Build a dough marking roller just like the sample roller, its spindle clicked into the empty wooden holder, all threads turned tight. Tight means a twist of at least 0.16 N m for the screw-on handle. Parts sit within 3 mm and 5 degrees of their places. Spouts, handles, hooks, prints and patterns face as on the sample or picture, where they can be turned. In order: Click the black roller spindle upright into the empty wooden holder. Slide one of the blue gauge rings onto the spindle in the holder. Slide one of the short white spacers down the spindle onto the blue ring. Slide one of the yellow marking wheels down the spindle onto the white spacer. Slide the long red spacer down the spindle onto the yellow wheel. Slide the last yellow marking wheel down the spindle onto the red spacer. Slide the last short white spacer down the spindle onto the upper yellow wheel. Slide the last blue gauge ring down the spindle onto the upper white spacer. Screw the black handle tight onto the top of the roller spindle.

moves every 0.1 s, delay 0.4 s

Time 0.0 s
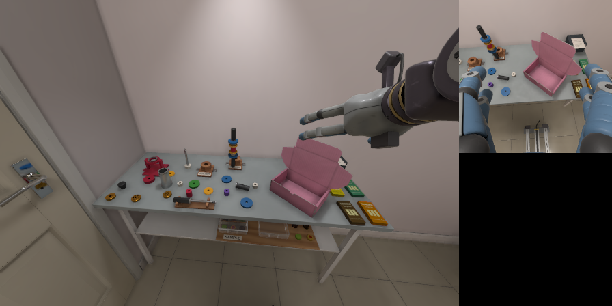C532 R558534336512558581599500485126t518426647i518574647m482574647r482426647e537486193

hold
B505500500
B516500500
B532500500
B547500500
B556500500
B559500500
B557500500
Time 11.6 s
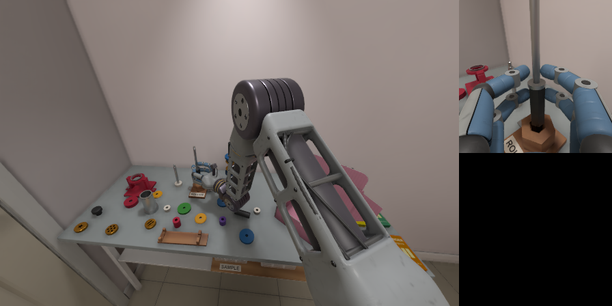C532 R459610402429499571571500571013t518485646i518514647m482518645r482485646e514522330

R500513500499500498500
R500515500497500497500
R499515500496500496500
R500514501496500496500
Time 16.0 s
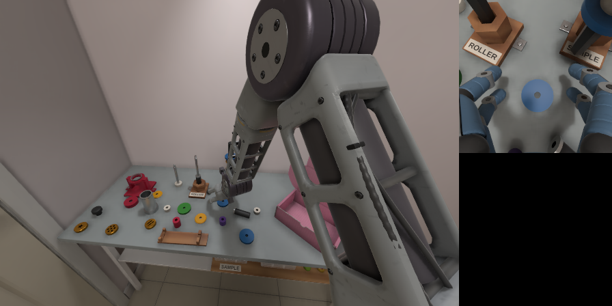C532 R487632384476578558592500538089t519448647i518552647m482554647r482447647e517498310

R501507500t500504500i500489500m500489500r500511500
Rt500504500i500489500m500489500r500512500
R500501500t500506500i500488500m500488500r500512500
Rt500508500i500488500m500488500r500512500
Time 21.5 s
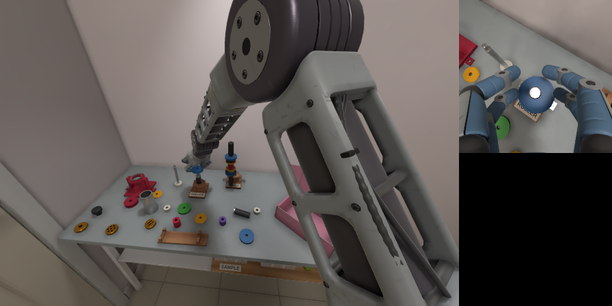C532 R457609405470578554588500548028t519473646i518517645m482534647r482468647e510499308

R500501500
hold
hold
hold
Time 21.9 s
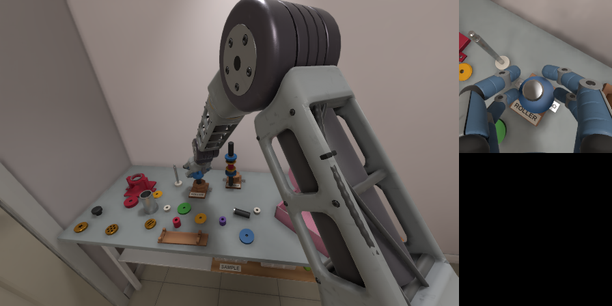C532 R457614405470578554588500548028t519473646i518517645m482534647r482468647e509501310

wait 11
R502499496
R504498491t500498500i500503501m500491499r500508499
R507496483500499499500t500492501i500513502m500499500r500500499
R508496475501498498500t500487501i500522502m500506500r500492500
R503496467502494498500t500488501i500522501m500510500r500488500
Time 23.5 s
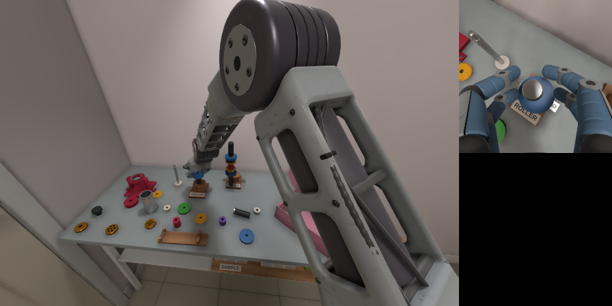C532 R458614404470578554588500548028t519473646i518517645m482534647r482468647e509501309

R496497461503490497500
R488500459503487497500
R482503460503485498500
R480505466502484499500
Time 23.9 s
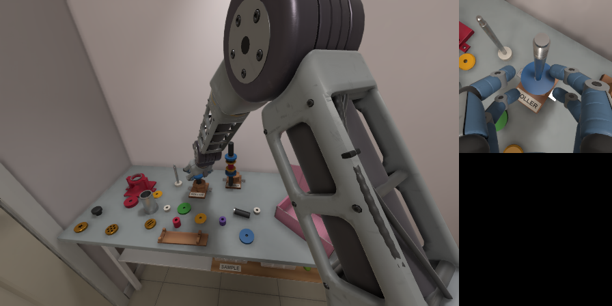C532 R460612395469578555586498551056t519462647i518534647m482537647r482464647e511496304

R479506472501485500500
R474510481500485501500
R468514487500484502500
R463518493499483503500
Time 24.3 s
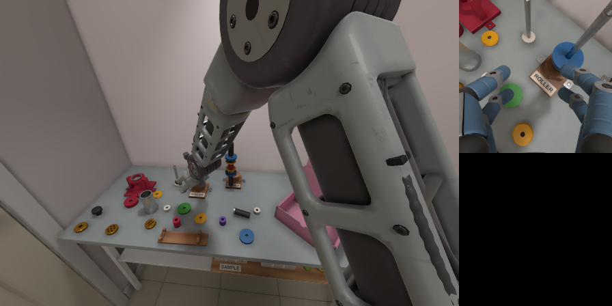C532 R453613379461577551574492567066t519459647i518541646m482541646r482459646e510492297

R461520496498483503500
R463521499497484503500
R469519500497486502500
R477518500497489501500
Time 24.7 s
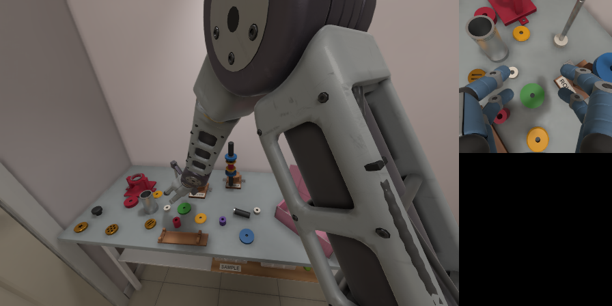C532 R440618373449576542557494582066t519459647i518541646m482541646r482459646e505496300

R485516500497493501500
R492514500498496501500
R497510500
R499505500500499500500
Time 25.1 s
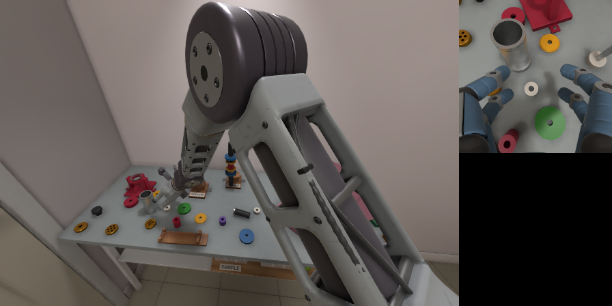C532 R427626372441576527540498592066t519459647i518541646m482541646r482459646e498505308

hold
hold
hold
R501503500t500504500i500496500m500496500r500504500
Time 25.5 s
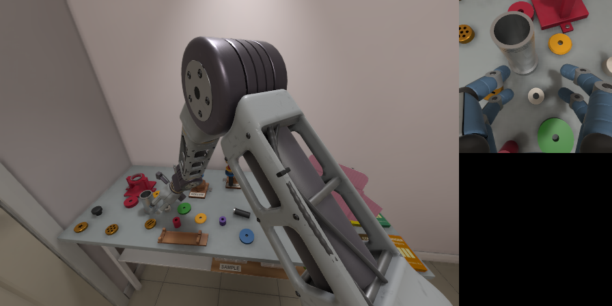C532 R425630372439576524537500593066t519459647i518541646m482541646r482459646e497509310

R501507500t500507500i500493500m500493500r500507500
R502511499500501500500t500510499i500490500m500490500r500510500
R502513499t500511499i500489500m500489500r500511500
R502511499t500511500i500488500m500488500r500512500
R501508500t500511500i500488500m500488500r500512500
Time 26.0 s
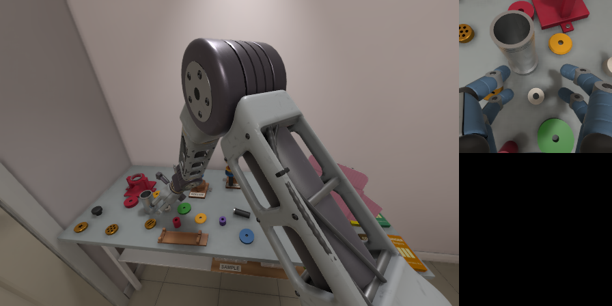C532 R425631372439576524537500593064t519461647i518540646m482540646r482460646e496509311

R500504500t500504500i500495500m500495500r500504500
Rt500504499i500494499m500494499r500506499
Rt500501500i500499500m500499500r500501500
Rt500504500i500496500m500496500r500504500
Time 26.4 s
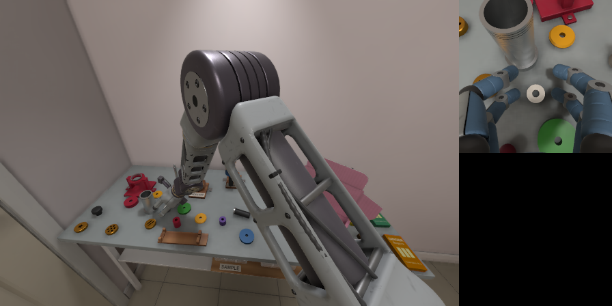C532 R425636372439576524537500593038t519474646i518527646m482527646r482473646e495512312

Rt500499500i500499500m500499500r500501500
Rt500503499i500494498m500494498r500506498
Rt500506498i500490497m500489497r500511497
R500499500t500508498i500488496m500487496r500513496
R500496500t500506498
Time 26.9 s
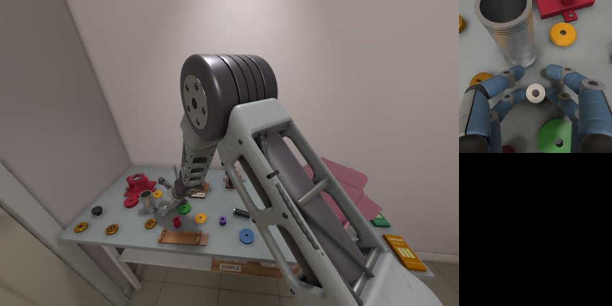C532 R425637372439576524537500593025t519480646i518521646m482521646r482479646e495512313

R501491500
R502485501502502500500
R503481503504503500500
R505477506506505500500
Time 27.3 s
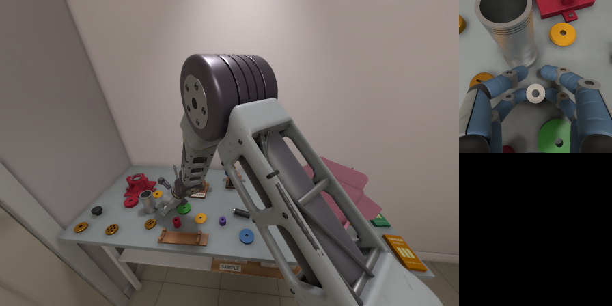C532 R425636372439576524537500593010t519486644i518511643m482519646r482481646e495512312

R508477508507508500500
R511474510508510499500
R513472513507512498500
R516465517506513498500
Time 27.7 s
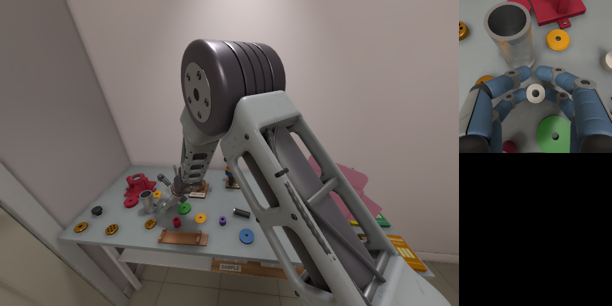C532 R426630373440575529540497592005t519487643i518508642m482519646r482481646e497507309

R519461520504514498500
R522455523501515499500
R523452525499516501500
R524450526498516502500
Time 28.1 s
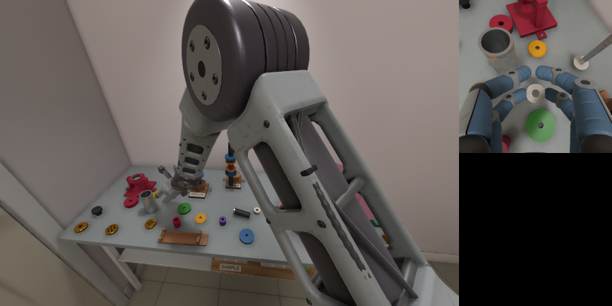C532 R431619378447572545553487584005t519487643i518508642m482519646r482481646e501499302

R525452527497516503500
R526458527496515504500
R526466528495514504500
R524479526494512503500
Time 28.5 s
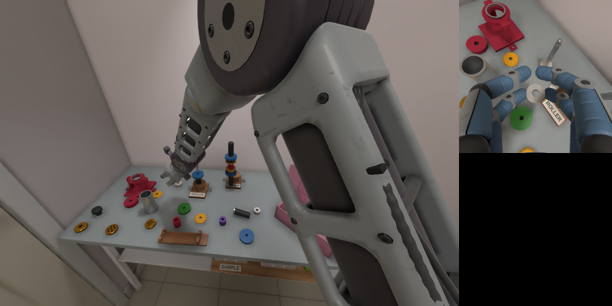C532 R441600388458571556570486570005t519487643i518508642m482519646r482481646e509491295

R521489523494510503500
R515498517495507502500
R510501511497504501500
R505502505499502501500
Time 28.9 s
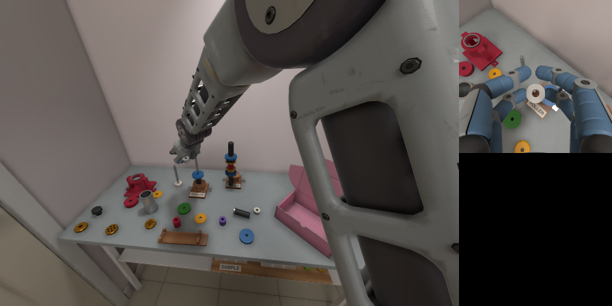C532 R452584398466573559583494555005t519487643i518508642m482519646r482481646e515488294

hold
hold
hold
R500501500501500500500
